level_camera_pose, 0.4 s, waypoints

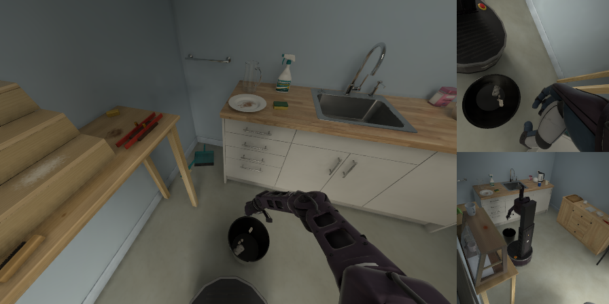R 140 807 342, 41 89 20, -91 42 0, 15, tips 14 19 92, 16 58 92, 5 36 62, -8 34 54, -18 33 49. Base. Head 0 45. Camera 1452, 0 71 71, 100 0 0
R535702336541589520409542500015t500500500i500500500m500500500r500500500l500500500 B500500500 E500500

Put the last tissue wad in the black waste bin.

R527679336533589533406534503018t499499499i499504500m500500501r500500502
